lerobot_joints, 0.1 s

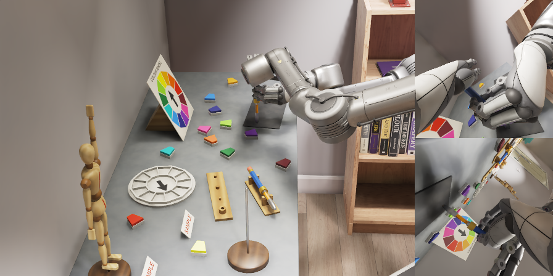R joints 12 31 -34 101 -25 -13 -34, 689 -175 121, 99 -15 -4, 15 99 -6, 8, tips 16 35 134, 25 59 136, 7 59 135, -10 58 131. L joints 64 15 -60 74 85 -36 -28, 686 -201 125, 10 -39 -91, -14 90 -40, 40, tips 30 -104 101, 29 -155 104, 4 -166 110, -19 -156 105. Torso joints 762. Base. Camera 400 1544 1025, 22 -82 -52, -97 -23 -5
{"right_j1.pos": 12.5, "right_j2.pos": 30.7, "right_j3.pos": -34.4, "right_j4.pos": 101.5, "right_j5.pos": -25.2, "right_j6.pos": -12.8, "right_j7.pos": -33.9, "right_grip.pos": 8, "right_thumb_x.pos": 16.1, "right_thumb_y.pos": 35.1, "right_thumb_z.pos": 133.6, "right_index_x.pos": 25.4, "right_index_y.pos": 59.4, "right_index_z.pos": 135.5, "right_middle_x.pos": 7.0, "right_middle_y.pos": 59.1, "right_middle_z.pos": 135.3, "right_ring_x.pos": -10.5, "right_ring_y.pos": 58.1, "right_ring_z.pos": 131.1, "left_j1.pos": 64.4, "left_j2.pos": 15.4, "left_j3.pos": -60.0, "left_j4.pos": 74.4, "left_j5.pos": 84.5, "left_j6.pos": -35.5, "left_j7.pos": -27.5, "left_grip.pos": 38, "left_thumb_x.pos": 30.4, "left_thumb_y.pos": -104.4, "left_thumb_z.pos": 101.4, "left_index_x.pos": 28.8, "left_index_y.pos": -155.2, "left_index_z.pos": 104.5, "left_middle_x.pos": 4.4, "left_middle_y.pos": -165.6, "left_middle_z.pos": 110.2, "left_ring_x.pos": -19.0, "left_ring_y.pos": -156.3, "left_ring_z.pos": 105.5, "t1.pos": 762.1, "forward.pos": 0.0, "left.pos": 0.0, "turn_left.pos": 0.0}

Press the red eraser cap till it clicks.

{"right_j1.pos": 12.5, "right_j2.pos": 30.6, "right_j3.pos": -34.3, "right_j4.pos": 101.1, "right_j5.pos": -25.2, "right_j6.pos": -12.6, "right_j7.pos": -33.9, "right_grip.pos": 0, "right_thumb_x.pos": 15.1, "right_thumb_y.pos": 57.5, "right_thumb_z.pos": 125.5, "right_index_x.pos": 22.5, "right_index_y.pos": 45.6, "right_index_z.pos": 129.5, "right_middle_x.pos": 6.6, "right_middle_y.pos": 54.3, "right_middle_z.pos": 133.1, "right_ring_x.pos": -11.1, "right_ring_y.pos": 54.5, "right_ring_z.pos": 129.2, "left_j1.pos": 63.3, "left_j2.pos": 15.2, "left_j3.pos": -59.1, "left_j4.pos": 74.0, "left_j5.pos": 86.6, "left_j6.pos": -35.6, "left_j7.pos": -29.2, "left_grip.pos": 39, "left_thumb_x.pos": 30.1, "left_thumb_y.pos": -104.5, "left_thumb_z.pos": 101.5, "left_index_x.pos": 28.9, "left_index_y.pos": -154.5, "left_index_z.pos": 104.1, "left_middle_x.pos": 4.2, "left_middle_y.pos": -165.7, "left_middle_z.pos": 110.0, "left_ring_x.pos": -19.0, "left_ring_y.pos": -156.9, "left_ring_z.pos": 105.1, "t1.pos": 762.1, "forward.pos": -0.1, "left.pos": 0.0, "turn_left.pos": 0.0}
